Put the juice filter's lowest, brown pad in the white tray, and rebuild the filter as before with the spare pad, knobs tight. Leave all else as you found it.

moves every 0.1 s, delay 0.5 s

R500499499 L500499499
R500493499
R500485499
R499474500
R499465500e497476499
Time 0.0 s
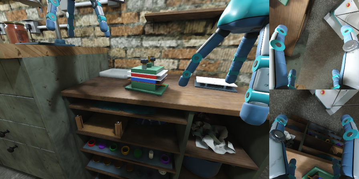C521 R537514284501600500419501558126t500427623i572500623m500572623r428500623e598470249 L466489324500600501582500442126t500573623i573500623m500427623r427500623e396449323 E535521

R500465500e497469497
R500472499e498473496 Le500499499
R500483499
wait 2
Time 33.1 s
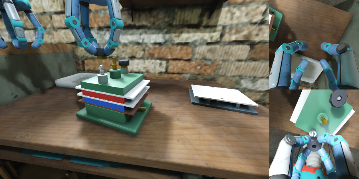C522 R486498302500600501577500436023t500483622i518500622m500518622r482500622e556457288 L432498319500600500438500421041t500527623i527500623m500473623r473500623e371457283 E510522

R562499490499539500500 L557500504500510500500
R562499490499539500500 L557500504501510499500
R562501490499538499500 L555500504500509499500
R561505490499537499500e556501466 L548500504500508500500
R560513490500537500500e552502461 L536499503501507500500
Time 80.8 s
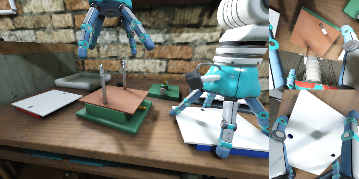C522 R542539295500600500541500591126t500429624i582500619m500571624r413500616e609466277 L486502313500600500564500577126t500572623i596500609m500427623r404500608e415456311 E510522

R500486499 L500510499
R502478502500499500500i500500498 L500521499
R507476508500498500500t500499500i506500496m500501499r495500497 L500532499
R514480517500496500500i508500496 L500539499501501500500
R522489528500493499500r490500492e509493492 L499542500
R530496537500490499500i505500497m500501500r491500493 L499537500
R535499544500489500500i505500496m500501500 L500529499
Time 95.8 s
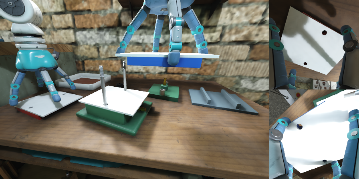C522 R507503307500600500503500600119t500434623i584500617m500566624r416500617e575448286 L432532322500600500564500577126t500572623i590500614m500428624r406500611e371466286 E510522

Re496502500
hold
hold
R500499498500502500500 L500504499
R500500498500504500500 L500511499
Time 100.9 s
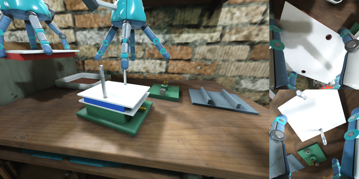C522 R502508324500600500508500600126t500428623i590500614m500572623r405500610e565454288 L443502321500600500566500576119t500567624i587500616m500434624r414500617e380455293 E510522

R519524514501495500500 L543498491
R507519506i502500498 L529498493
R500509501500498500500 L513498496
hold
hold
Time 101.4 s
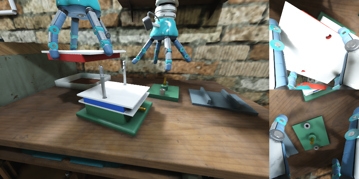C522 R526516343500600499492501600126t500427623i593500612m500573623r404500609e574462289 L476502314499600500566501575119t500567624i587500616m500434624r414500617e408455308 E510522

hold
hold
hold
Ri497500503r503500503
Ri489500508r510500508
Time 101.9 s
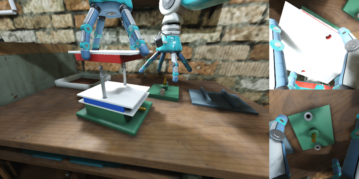C522 R529523346500600499487500599126t500427623i596500609m500573623r404500609e574466289 L487502312500600500565500576119t500567624i587500616m500434624r414500617e415455310 E510522

Ri482500512r518500512
Ri480500512r520500512
R500499499r515500508
Ri492500504
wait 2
R500499499t500504500i495500500m500496500r505500500 L500500499500498500500
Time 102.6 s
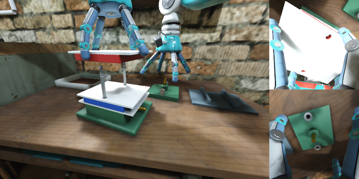C522 R529523346500600500488500599126t500427623i584500617m500573623r416500618e574466289 L486502312500600500566500576119t500567624i587500616m500434624r414500617e415455310 E510522

Rt500512500i487500500m500488500r512500500 L500501498500496500500
R500500499 L500502498
R500500499t500510500i489500500m500490499r510500499 L500503498
R500500499t500507500i489500500m500491499r510500499 L500505499
R500500499t500506500i488500500m500490500r511500500 L500506499
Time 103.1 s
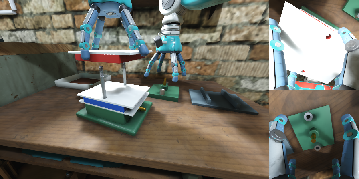C522 R529523345500600500488500599126t500428623i572500623m500572624r428500624e574466289 L486503312500600500565500576119t500567624i587500616m500434624r414500617e415456310 E510522

R500500499t500505500i489500500m500489500r512500500 L500503499
R500500499t500505500i489500500m500488500r512500500 L500500499
R500500499501500499500t500507500i488500500m500489500r512500500
R500500499t500508500i488500500m500488500r512500500
R500502499t500509500i488500500m500488500r512500500
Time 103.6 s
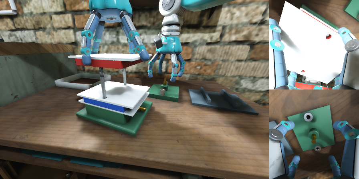C522 R529524345500600499488500599097t500444623i553500623m500555623r446500623e574466289 L487506312500600499563500578119t500567624i587500616m500434624r414500617e415457311 E510522

R500505499t500508500i489500500m500488500r512500500
R500508499t500511500i494500500m500494500r505500500
R499509499t500512500i495500500m500494500r505500500
R500511499i499500500m500499500r501500500
R500511499t500503499i492500498m500491498r509500498
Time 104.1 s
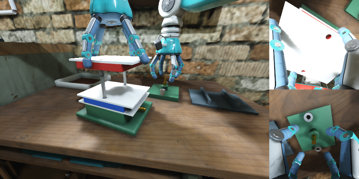C522 R529525345501600500488500599070t500454623i537500623m500538623r463500623e574467289 L487506312500600500563500578119t500567624i587500616m500434624r414500617e415457311 E510522

R500510499t500503500i499500500m500498500r501500500
R500509499t500504499i495500499m500495499r504500499
R500509499t500509498i490500497m500491497r509500497
R500507499t500506500i493500500m500493500r506500500e499502500
R500503499t500510501i490500501m500490501r509500501
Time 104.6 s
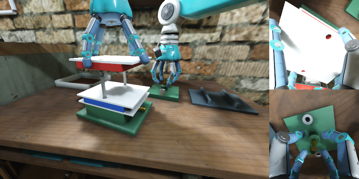C522 R529531345501600500488500599048t500468623i529500623m500529623r471500623e574470289 L487506312500600500563500578119t500567624i587500616m500434624r414500617e415457311 E510522

Rt500509501i496500502r507500502
Ri502500501m500499501r503500501
Rt500501500i497500499m500497499r502500499
Rt500506497i488500495m500489495r510500495
Rt500509495i482500491m500483491r515500492
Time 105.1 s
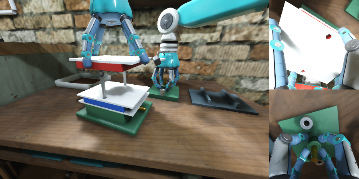C522 R529536345500600500488500599030t500477623i520500623m500520623r480500622e574472290 L487506312500600500563500578119t500567624i587500616m500434624r414500617e415457311 E510522

R500497499i483500492m500484492
R501494499t500509495m500484492
R505487498i483500492m500483492r516500493
R510479497t500511494i481500490m500481490r517500491
R518468495t500513494i479500489m500480489r519500490
R526458493500501500500
R533448492e531472490
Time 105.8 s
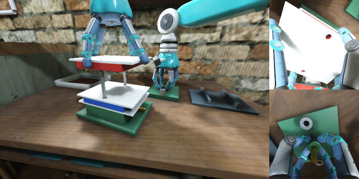C522 R529536345501600500488500599023t500482623i518500623m500518623r482500623e574472289 L487506312500600499563500578119t500567624i587500616m500434624r414500617e415457311 E510522

R536445490500501500500m500479489e532469487
R534449491e527474486
R529456492e520479488
R521467493e514484490
R514476496500501500500e508488493
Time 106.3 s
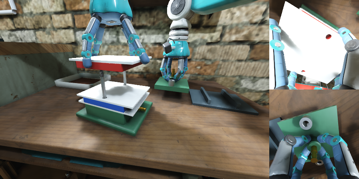C522 R539522343501600500488500599022t500482623i518500623m500518623r482500623e586462286 L487506312500600499563500578119t500567624i587500616m500434624r414500617e415457311 E510522

R507486497
hold
hold
hold
hold
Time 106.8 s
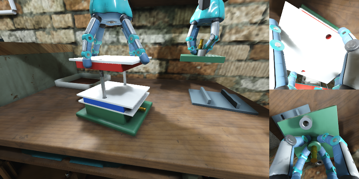C522 R554500339500600500489500599022t500482623i518500623m500517623r482500623e597452280 L487506312500600499563500578119t500567624i587500616m500434624r414500617e415457311 E510522

Ri479501489
Ri479501489
Ri479501489
Ri479501489
Ri479501489
Ri479501489
Ri479501489r520501490 L500499499
L500507498
L500516498
R499497499 L499524499
L499527499e500513502
Ri479501489r520501489 L499525499e499510501
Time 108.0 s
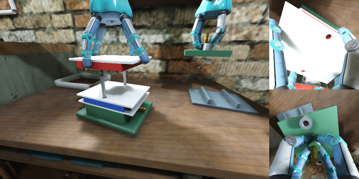C522 R556499339500600500490500599022t500482623i518500623m500517623r482500623e597451280 L487506312500600500563500578119t500567624i587500616m500434624r414500617e415457311 E510522

L500519498t500488502i499500500m500516503e499509501
L500511498t500496501m500505501e500507501
L500505499t500501500i501500500m500499500
L500499499t500502500m500498500
R499495497 L500497498t500503500m500499501
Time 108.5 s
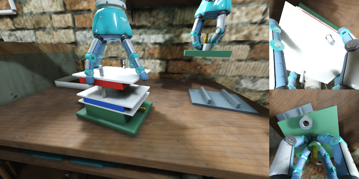C522 R555499339500600500490500599022t500482623i518500623m500517623r482500623e597451280 L487518312500600499563501578119t500567624i587500616m500434624r414500617e415463312 E510522

R491496495i479501489r520501489 L499489499i499500501
R481496492i479501489r520501489 L499476499m500500501
R466496486i479501489r520501489 L496459500501497500500t500501500i501500500r499500500
R454496481i479501489r520501489 L491446501501493500500t500502500i505500496m500498499r495500496
R446497478i479501489r520501489 L480446502500485500500i507500494r495500497
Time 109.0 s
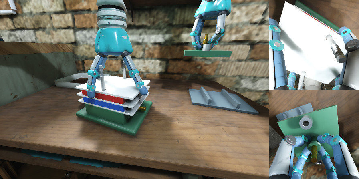C522 R555499339500600500490500599022t500482623i518500623m500517623r482500623e597451280 L487522312500600500563500578125t500569623i587500616m500431624r414500617e415465312 E510522

R443496477i479501489r520501489e470493507 L469453504500475500500m500498499r496500497
R443496477i479501489r520501489e466494507 L456467506500465500500i505500496m500498499r493500494
R443496477i479501489r520501489e463495506 L445479507500457500500
R443497477i479501489r520501489e461498505 L438490508500452500500r494500495
R443496478500500501500i479502489r520501489e457496503 L435497509500449501500i503500497
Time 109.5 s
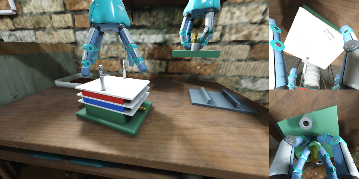C522 R539499333500600500490500599022t500482623i518500623m500517623r482500623e589450283 L484504313500600500557500582126t500572623i588500616m500430624r413500616e410454309 E510522

R447497478i479502489r520502489e458498501 L436502508499448501500i503500497
R451496480i479502489r520502489e459497498 L437504508500447500500
R462497484i479502489r520502489e467498497 L441508508500449501500
R475497489i479502489r520502489 L449512506500453501500
R489497495i479502489r520502489 L467514504500464501500
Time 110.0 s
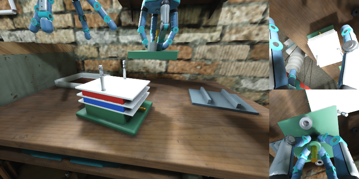C522 R508499321501600500490500599022t500482623i518500623m500517623r482500623e568448286 L456492317501600500485500599126t500573623i591500613m500428623r405500609e385448294 E510522

Ri479502489r520502489 L483514502500478501500
Ri479502489m501480489r520502489 L494508500500490500500
Ri479502489m501480489r520502489 L498501499500497500500
Ri479502489m501480489r520502489
R500496499i479502489m501480489r520502489
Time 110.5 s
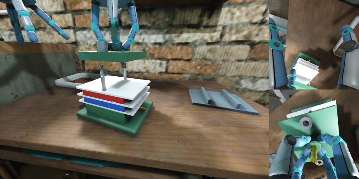C522 R488499313500600500490500599022t500482623i518500623m500517623r482500623e554447285 L426497321501600500412501547126t500573623i590500614m500428623r404500608e368450277 E510522

Ri479502489m501480489r520502489
Ri479502489m501480489r520502489
Ri479502489m501480489r520502489 Li503500498r501500501
Ri479502489m501480489r520502489 Li498500502r507500505
Ri479502489m501480489r520502489 Li490500506r515500510
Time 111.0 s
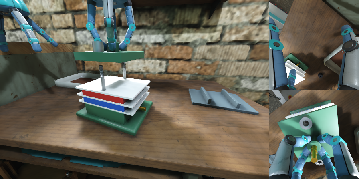C522 R487499313500600500490500599022t500482623i518500623m500517623r482500623e554447285 L423500322500600499406501534126t500573623i590500614m500428623r404500608e367450276 E510522

Ri479502489m501480489r520502489 Li483500509r520500512
Ri479502489m501480489r520502489 Li485500508r517500510
Ri479502489m501480489r520502489 Lr511500506
Ri479502489m501480489r520502489 L500499499
Ri479502489m501480489r520502489
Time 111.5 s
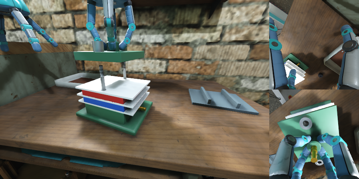C522 R487499313500600500490500599022t500482623i518500623m500517623r482500623e554447285 L423500322500600500406501535126t500573623i588500615m500428623r410500614e368450276 E510522

Ri479502489m501480489r520502489 Lr501500500
R500497499i479502489m501480489r520502489
R500499499i479502489m501480489r520502489
R500500499i479502489m501480489r520502489
R500501499i479502489m501480489r520502489
R500502499i479502489m501480489r520502489
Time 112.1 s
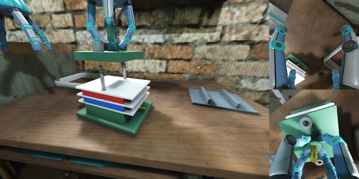C522 R487499313500600500490500599022t500482623i518500623m500517623r482500623e554447285 L423500322500600500406501535126t500573623i573500623m500428623r428500623e368450276 E510522

R500504498i479502489m501480489r520502489
R500503498i479502489m501480489r520502489
Rt500512494i479502489m501480489r520502489
Ri479502489m501480489r520502489
Ri479502489m501480489r520502489
Ri479502489m501480489r520502489
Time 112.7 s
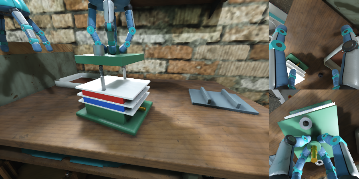C522 R487501313500600500490500599022t500482623i518500623m500517623r482500623e554449285 L423500322500600499406501535126t500573623i573500623m500428623r428500623e368450276 E510522

R500499499i479502489m501480489r520502489 L504499501t500492500i491500500m500508500r509500500
R500502499i479502489m501480489r520502489 L511501505t500488500i488500500m500512500r512500500
R500505499i479502489m501480489r520502489 L522504512i489500500m500511500r511500500
R500505499i479503489m501480489r520502489 L533508520t500492499i490500499m500510499r511500499e524501531
R500507499i479503489m501480489r520503489 L542510525t500494500i490500500m500511500r511500500e533503538
R500511499i479503489m501480489r520503489 L547511527501499501500t500495500i489500500m500511500r512500500
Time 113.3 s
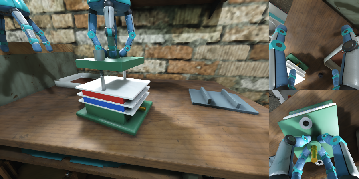C522 R487503313500600500490500599022t500482623i518500623m500517623r482500623e554449286 L424500322500600499406501535126t500572624i573500623m500428623r428500623e368450276 E510522

R500514499i479503489m501480489r520503489 L549512528t500494500i489500500m500512500r512500500
R500514499i479503489m501480489r520503489 L549511528501500500500t500493500i489500500m500511500r512500500
R500511499t500506497i489501495m501489495r511501495 L549511528t500492500i489500500m500512500r512500500
R499505498t500501500i499500500m500499500r501500500 L548511528t500492500i488500500m500512500r512500500
R499500498t500499500i501500500m500501500r499500500 L548511528t500491500i488500500m500512500r512500500
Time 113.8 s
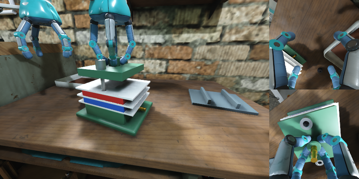C522 R487509313500600500490500599022t500482623i518500623m500517623r482500623e554453287 L442505333500600499406500534095t500556624i553500624m500448623r448500623e382453294 E510522

Rt500497500i503500500m500503500r498500500 L544510526t500492500i488500500m500511500r507500500
R500494499t500496499i504500499m500503499r497500499 L536508521t500489500i494500500m500506500r505500500
R500484499t500492499i509500499m500509499r492500499 L526505515t500488500i495500500m500504500r504500500
R502469499500498500500t500493500r492500500 L515502508t500493499i497500499r502500499
R505457498500495500500e504476494 L505500502t500496499i491500498m500509498r509500498
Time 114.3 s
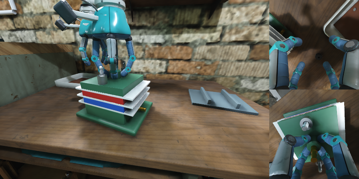C522 R487515313500600500490500599025t500481623i519500624m500519624r480500624e554456287 L469512349500600499406500534067t500545624i537500624m500465623r466500623e409459310 E510522

R513455495500487500500t500499500i502500500m500502500r498500500 L501499500501500500500t500496500i499500500m500501500r501500500
R524464492500477499500 Lt500496499i495500499m500505498r504500499
R538477489500465499500 Lt500490497i489500496m500511496r511500496
R551489485500453500500 Lt500499500i502500500m500497500r498500500
R558495483500445500500 Lr495500502
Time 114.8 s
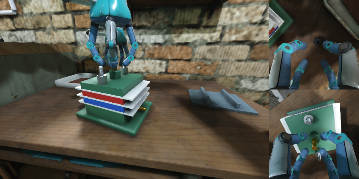C522 R488503313500600500486500599042t500472623i527500623m500528623r473500623e555450286 L482515357500600499406500534046t500532623i527500623m500473623r472500622e424462313 E510522

R561498482500443500500e560509492 Lt500503502
R559498482499443500500e558510487 Li504500501m500496501
R560498482500442499500e556513483
R560498482500442499500e554513478 L500498499
R561499482500442499500
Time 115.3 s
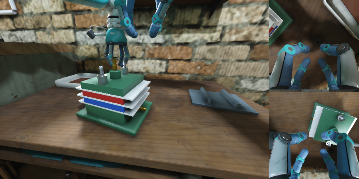C522 R507492307500600500432500573042t500472623i528500623m500528623r472500623e572446285 L482515357500600500406500534034t500526622i522500621m500478621r478500621e424462313 E510522

R558501483500443500500
R556504483500442500500
R552512485500441499500
R544522487500442499500e534521467
R534535489500443500500e527524469
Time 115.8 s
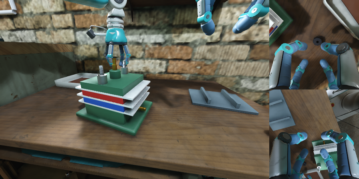C522 R544492297500600500407500464042t500472623i528500623m500528623r472500623e610453274 L481515357500600500406500534042t500528623i527500623m500472623r472500623e424462313 E510522

R525547492500444500500e519526476
R515555495501448500500
R505558498501455500500
R501550499501465500500
R499535499500476500500
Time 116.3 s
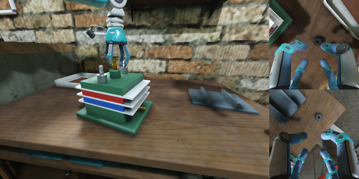C522 R569502289500600500487500401042t500472623i528500623m500528623r472500623e631465255 L481515357500600500406500534042t500528623i527500623m500472623r472500623e424462313 E510522

R499519499500486500500
R500507499501494500500
hold
hold
hold
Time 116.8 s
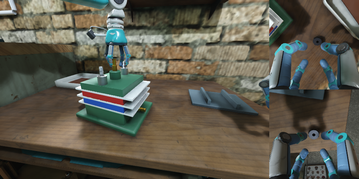C522 R573530288500600500557500418042t500472623i528500623m500528623r472500623e634480250 L482516357500600500406500534042t500528623i527500623m500472623r472500623e424462313 E510522

L501503505
L502508510
L501518509
L500526504
L500533501
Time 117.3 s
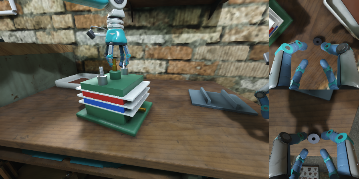C522 R573533288500600500562500421042t500472623i528500623m500528623r472500623e635481250 L481516357500600500406500534042t500528623i527500623m500472623r472500623e424462313 E510522

L501537499t500495500i497500500m500503500r505500500
L500531499i496500500m500509500
L499520499501500500500t500495500r506500500
L500510499t500495500i496500500m500504500r506500500
Lt500495500i496500500m500504500r505500500
